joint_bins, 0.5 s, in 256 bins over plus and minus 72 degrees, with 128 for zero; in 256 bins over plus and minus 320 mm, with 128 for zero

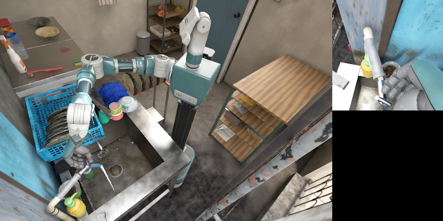R joints 97 49 -91 89 -101 76 -92, 634 -181 558, -5 44 -89, 76 -57 -32, 23, tips 15 28 125, 21 66 126, 4 66 125, -12 67 122, -27 68 109. Torso joints 733. Base. Camera 771 194 1251, -61 -26 -75, -48 87 9

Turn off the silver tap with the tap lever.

128 128 128 128 128 128 128 14 128 132 128 128 124 128 128 124 128 128 124 128 128 125 128 128 128 128 128
